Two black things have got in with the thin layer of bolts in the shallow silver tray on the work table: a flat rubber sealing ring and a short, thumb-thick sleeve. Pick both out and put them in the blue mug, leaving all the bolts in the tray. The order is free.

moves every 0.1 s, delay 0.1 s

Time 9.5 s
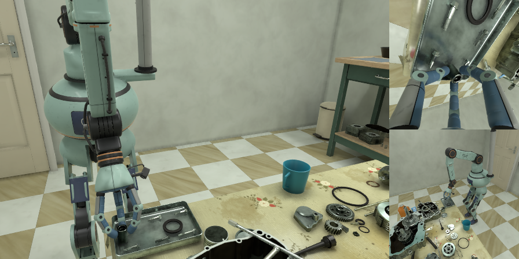C521 R455611371520587454522451416024t500482647i518510647m482511647e443470399

Rt500504498i496497498m505497497
Rt500509496i490494494m512493494
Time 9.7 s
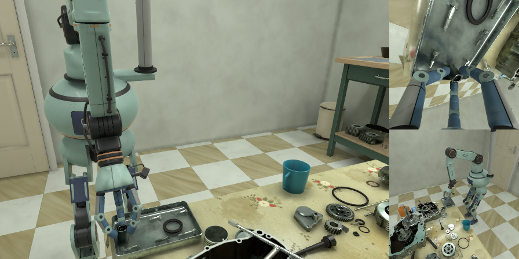C521 R455611371520587454523451416023t500482647i517510648m482511647e443470399

Rt500513494i485491491m518490491
R500499500t500513494i484491491m518490491
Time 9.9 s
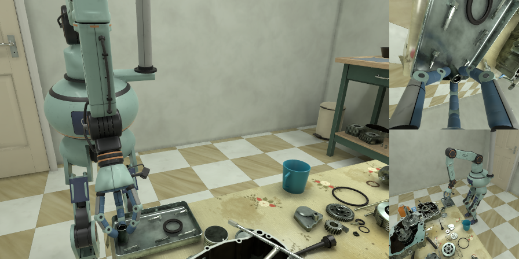C521 R455611371520587454523451416020t500483646i516509646m483510646e443470399

R500492500
R501483500
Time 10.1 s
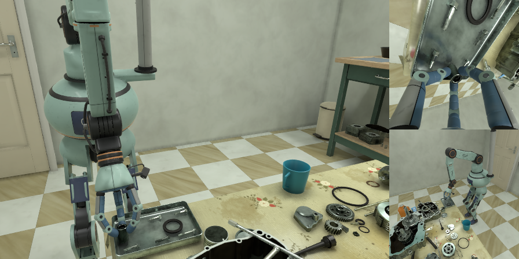C521 R455611371520587454523451416019t500484646i516508646m484509646e443470399

R504472502m517492491
R509466505500499499500
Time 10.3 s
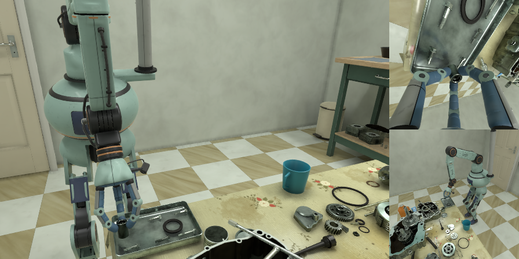C521 R456606371520587454522451416019t500484646i516508646m484509646e443467400

R520463508500497498500
R529465512501495498500
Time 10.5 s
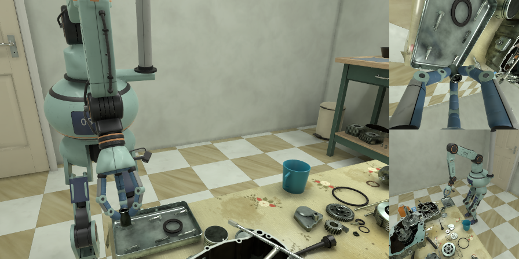C521 R458598372521586455523450416019t500484646i516508646m484509646e443459404

R536471516501494497500
R540478518501493497500
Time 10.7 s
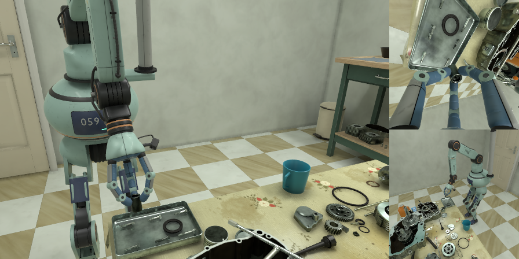C521 R466591375525586456525450417019t500485646i516508646m484509646e445452409

R544486520502492498500
R546492520502491498500
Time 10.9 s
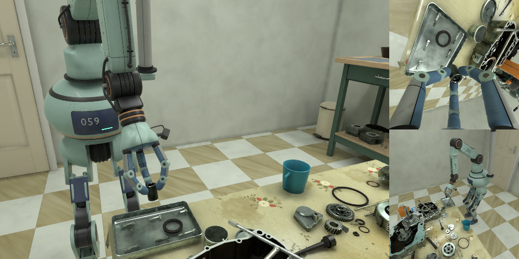C521 R475587379528586458529451418019t500485646i516508646m484509646e448448414

R546496521502491498500i483493491
R545499521503492498500
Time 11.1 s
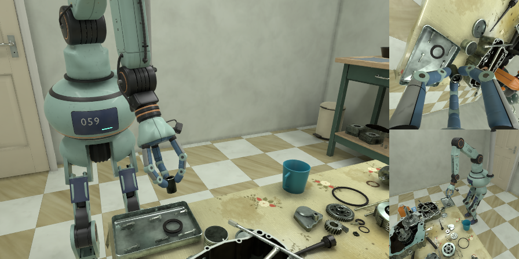C521 R485585384532586461534451419019t500485646i516508646m484509646e453446418

R546500521503492498500
R546500520502492498500
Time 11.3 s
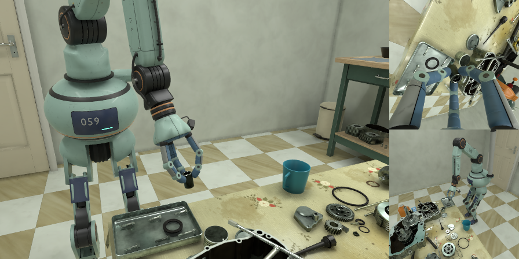C521 R495585388535587465538453421019t500485646i516509646m484509646e457446422

R546500521502492498500
R546501521502492498500
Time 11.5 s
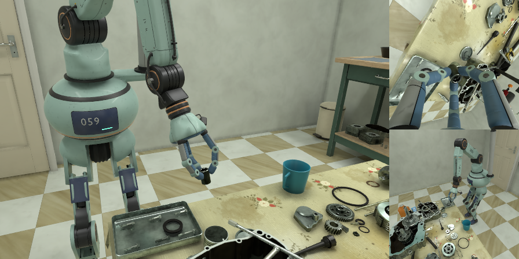C521 R506585392538587468542453422019t500485646i516509646m484509646e462447425

R546501521502493497500
R546500521501494497500
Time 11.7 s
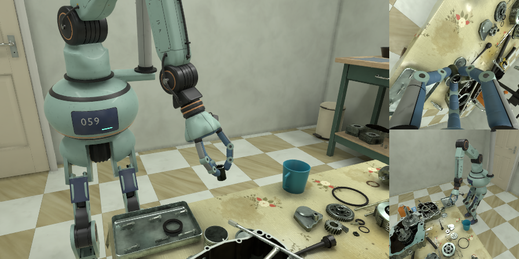C521 R516586397541587472546454424019t500485646i516509646m484509646e466449428

R545499521501494497500t500511495m518493491
R545500521501494497500
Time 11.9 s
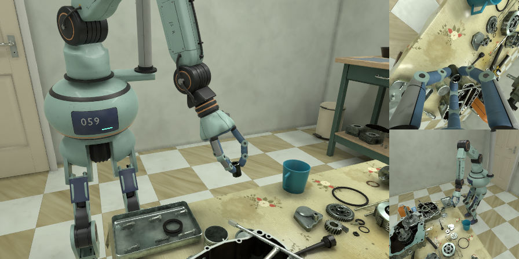C521 R526586401544586474548453426019t500485646i516509646m484509646e470451431

R546500521501494497500
R546500522501494497500
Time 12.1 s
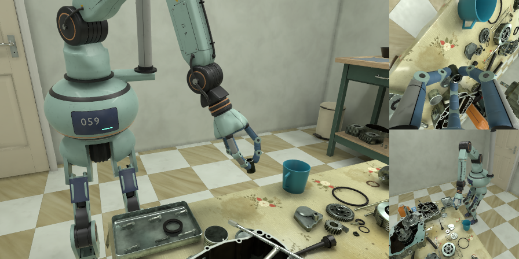C521 R536586406547585477550453428018t500485646i516509646m484509646e474453434

R546500521501495497500
R546500521501496497500
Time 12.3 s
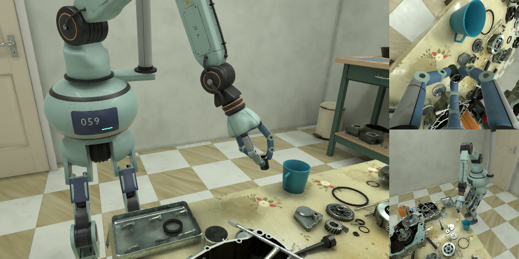C521 R547586410549585479553452430018t500485646i516509646m484509646e478455437

R545500521501496497500
R543500520501496496500
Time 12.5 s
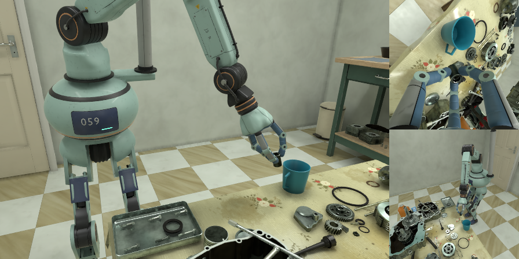C521 R557586414551584481554452431018t500485646i516509646m484509646e482458440

R537500517501497496500
R530500514501497497500
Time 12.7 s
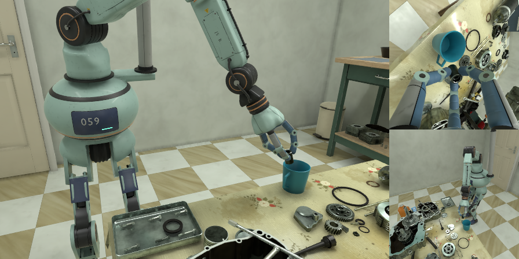C521 R566586418554583483554451432018t500485646i516509646m484509646e485462443

R517499509
hold
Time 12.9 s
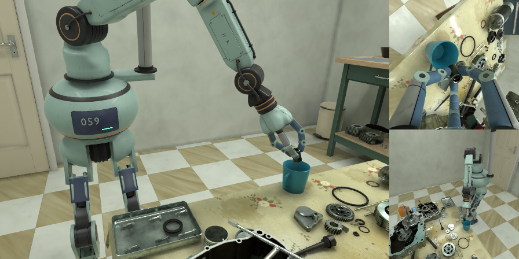C521 R572586421555582485555451432018t500485646i516509646m484509646e487465445

R501499500
hold
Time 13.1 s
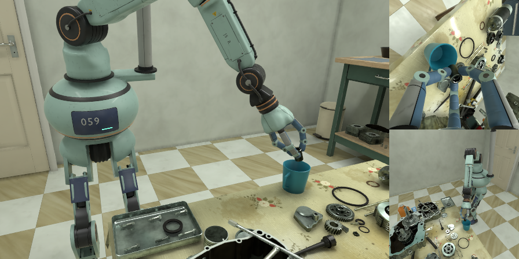C521 R573586421556582485555450433018t500485646i516509646m484509646e488465446

R501501500t500510495i482493490m517493491
R506509503
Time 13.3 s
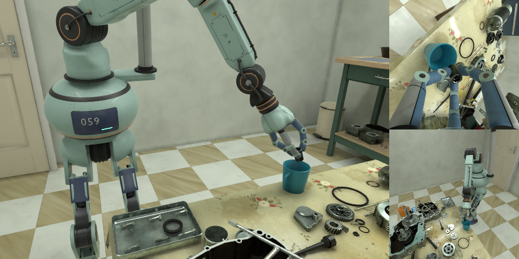C521 R573586421556582485555450433018t500485646i516509646m484509646e488466445

R512519506500499499500
R510523505
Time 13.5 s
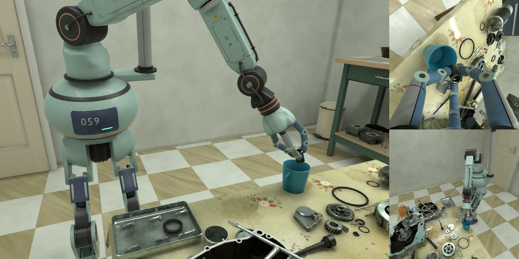C521 R575589422556582485555450433019t500485646i515509646m484509646e489467446

R505520503500499500500
R501511501
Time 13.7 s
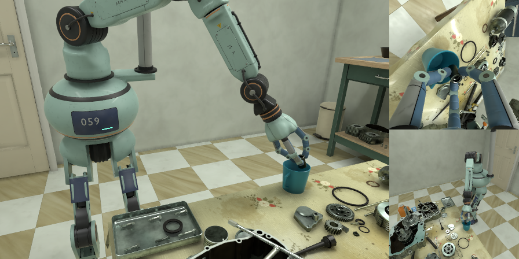C521 R577594423556581486555450433019t500485646i515509646m484509646e491472446

hold
hold
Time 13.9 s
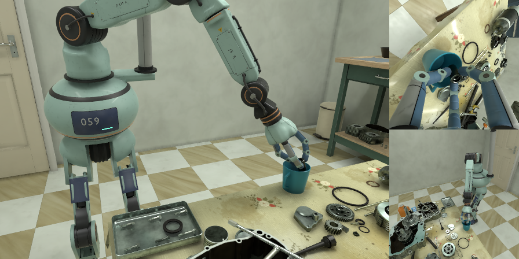C521 R577595423556581486555450433019t500485646i515509646m484509646e492475446

Rt500508496i486494493m515495493
R499497499t500503499i494498498m506498498
R491490495499499502500t500499500i501500500m499500500
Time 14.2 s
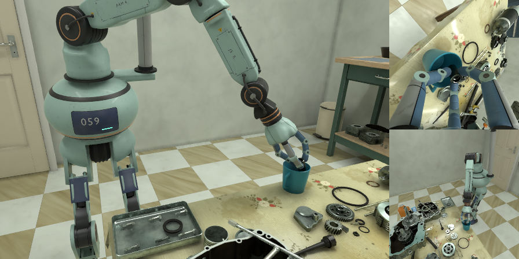C521 R577595423556581486555450433019t500485646i516509646m484510646e492475446

R480483490499499505500t500497500i502501500m498501500
R468486485499498507500t500495500i504502500m496502500
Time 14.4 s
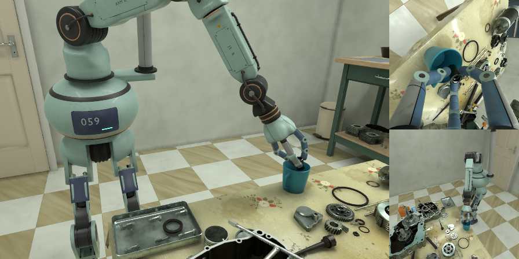C521 R574593421555582486557451434022t500483646i517510647m482510647e491473446

R459494480499498509500t500492500i505503500m495503500
R455499478499498510500i503502500m497502500
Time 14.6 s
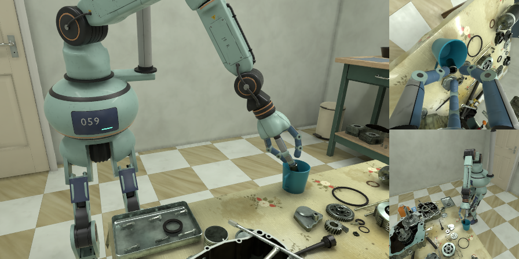C521 R566590418550585486561453435027t500480646i519511646m480511647e488467444

R454500477499498511500
R455501477500498510500
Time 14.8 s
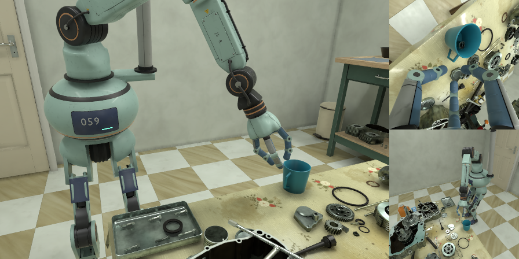C521 R556590414544589486565458437033t500476646i521512646m478512647e484463441

R454502477500498510500
R455501477501498510500
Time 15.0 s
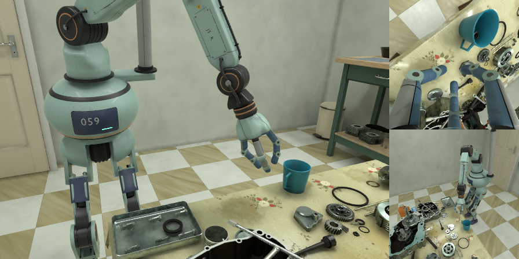C521 R546590409538591486568462438034t500475646i521512646m478512647e481460437

R455501477501499509500
R455501477501499509500
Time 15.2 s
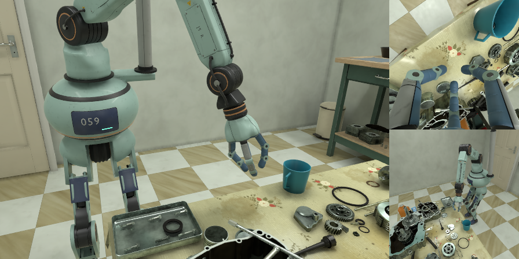C521 R536591405531594487572468438034t500475646i521512646m478512647e477458434

R454502477502500509500
R454503477502500509500
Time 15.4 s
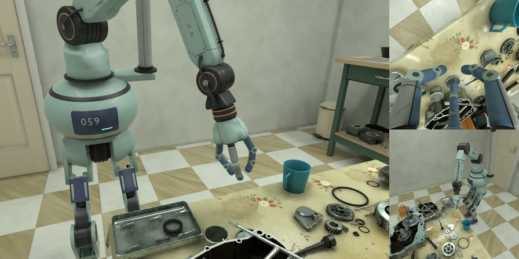C521 R525591400526596488574473439034t500475646i521512646m478512647e474456431

R455505478502500508500
R455509478502500508500
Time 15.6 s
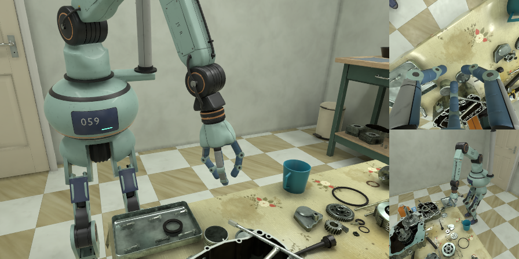C521 R515592396520598490576478438034t500475646i521512646m478512647e470455427

R457513479503500508500
R458516479503500508500
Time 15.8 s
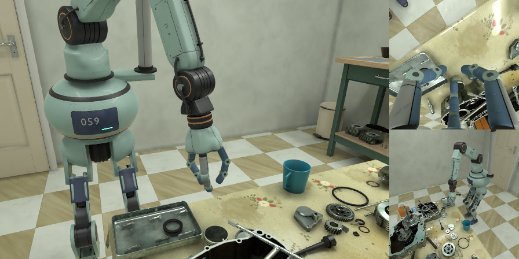C521 R505594391514599492577484438034t500475646i521512646m478512647e466455423

R458518479503500508500
R461518481503500507500
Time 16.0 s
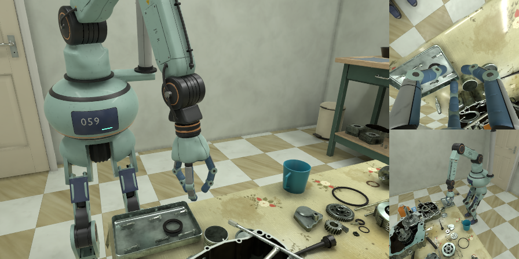C521 R496598387509599495577490438034t500475646i521512646m478512647e463457419

R465517483503500506500
R471515485503501505500
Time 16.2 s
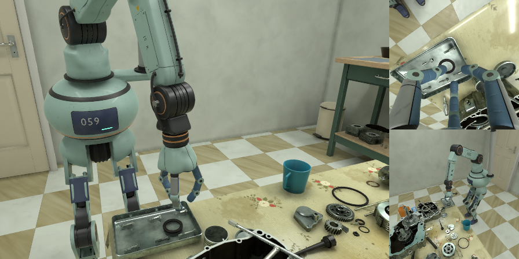C521 R487602383504600497578495437034t500475646i521512646m478512647e461460414

R477512489502501504500
R488506494501500502500
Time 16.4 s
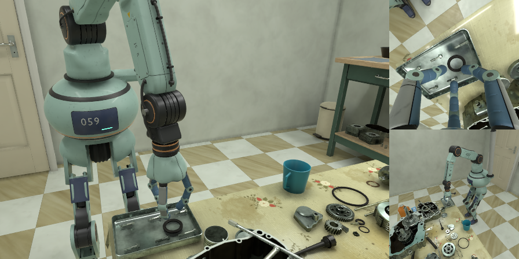C521 R481605380501600500577499437034t500475646i521512646m478512647e458463411

R496502498
hold
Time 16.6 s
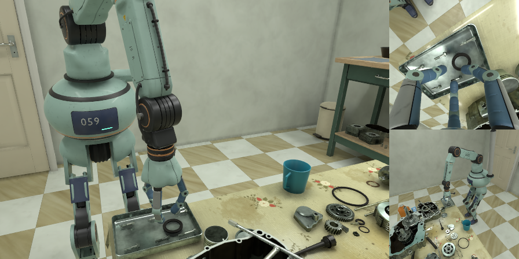C521 R479606379500600500578500437034t500475646i521512646m478512647e457465409

hold
R499508499t500504500i496498500m505498500
R498517498500501500500
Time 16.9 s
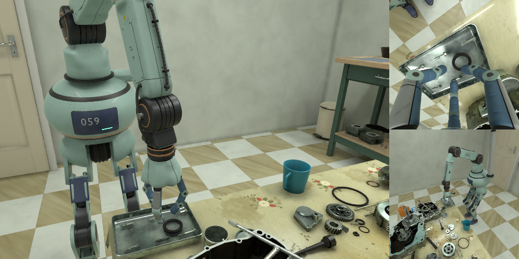C521 R479606379500600500578500437034t500475646i521512646m478512647e457465409

R498519498t500504500i496498500m505497500
R499516499t500504500i496498500m504497500
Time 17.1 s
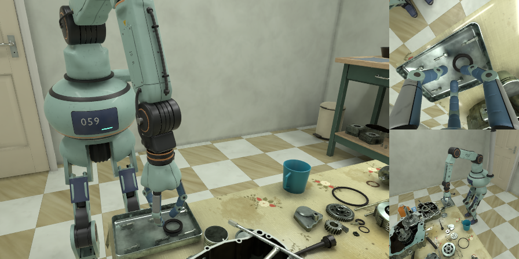C521 R478609379500600500577500436028t500478646i519511646m481511647e457468408

R499512500t500504500i496498500m504497500
R500510500t500504500i497498500
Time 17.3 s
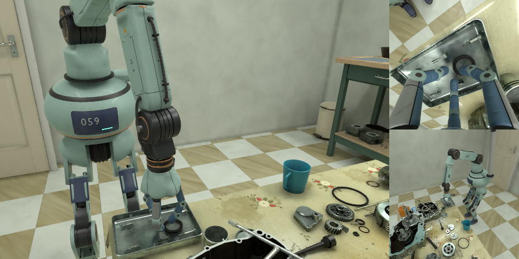C521 R478613379500600501577500436023t500480646i517510646m484510647e458471407

Rt500502499i496498498m505497498
R500502500t500501500i499499500m501500500
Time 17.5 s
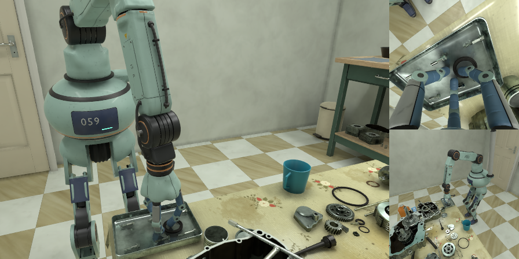C521 R478615379500600500577500436018t500483646i515509646m486508647e458473406

Rt500503499i496498498m504498498
Rt500506498i492495496m508496496
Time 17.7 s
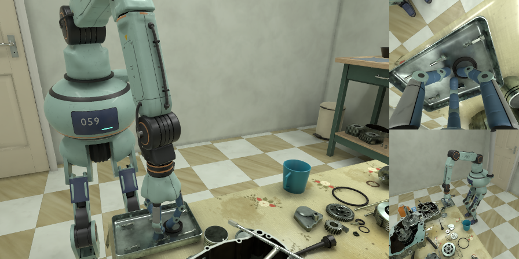C521 R478615379500600500577500436014t500484646i513508646m488507646e458473406

Rt500510495i487492492m513492492
Rt500512494i485491490m515491490
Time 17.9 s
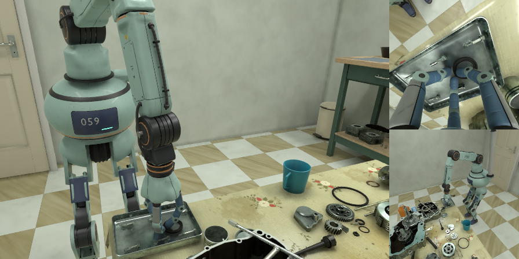C521 R478615379500600500577500436008t500486645i510506644m491505644e458473406

Ri486493492
Rt500505498i489495494m512496494
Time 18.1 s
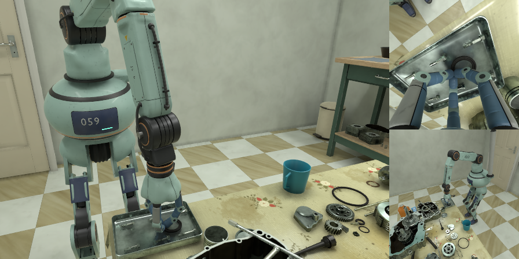C521 R478616379500600500577500436002t500491643i509503643m492502643e458473406

Rt500503499i491497496m509497496
R500499500m509497495
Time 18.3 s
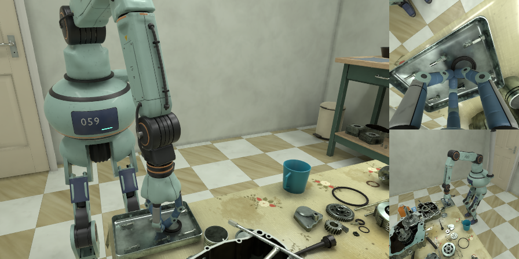C521 R478616379500600500577500436002t500491643i508503643m492502643e458473406

hold
R500499500
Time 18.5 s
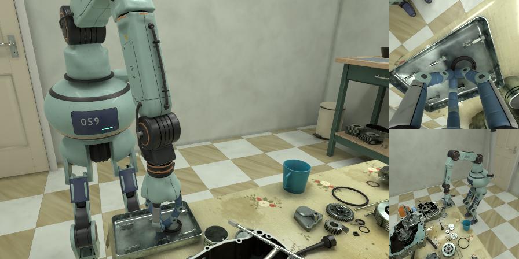C521 R478615379500600500577500436002t500491643i508503644m492502644e458473406

hold
hold
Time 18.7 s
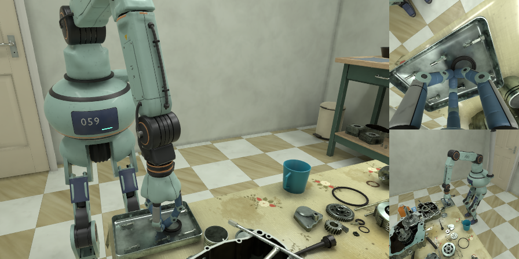C521 R478615379500600500577500436002t500491643i508503644m492502644e458473406

R500498500
R500490500
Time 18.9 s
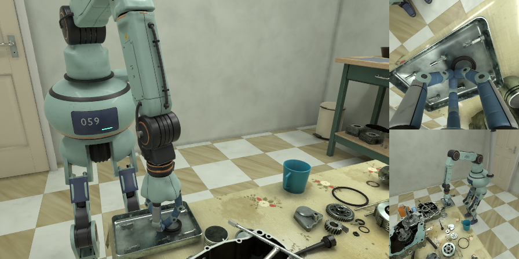C521 R478615379500600500577500436002t500491643i508503644m492502644e458473406

R501481500500499500500
R505470502498495498500
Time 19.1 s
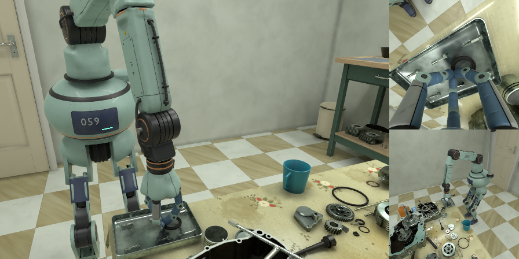C521 R478612379500600500577500436002t500491643i508503644m492502644e458471407

R511463506496491497500
R520461510495487496500
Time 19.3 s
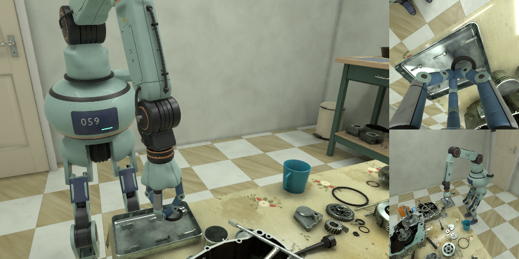C521 R480605379502600498580497440002t500491643i508503644m492502644e457466409

R527463513495484495500
R531469515495484494500
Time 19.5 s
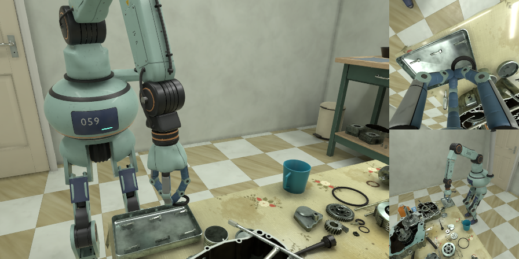C521 R485597382505600494586492449002t500491643i508503644m492502644e457458413

R535476517495483495500
R538484518495483495500
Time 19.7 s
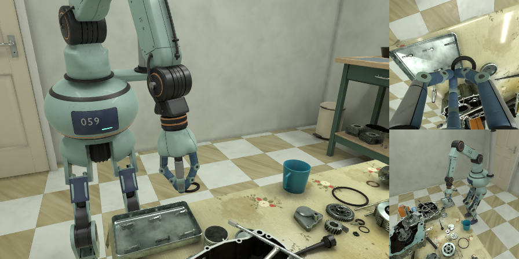C521 R492590385511599491591487461002t500491643i508503644m492502644e458452418

R540491519495483495500
R541495519495483495500
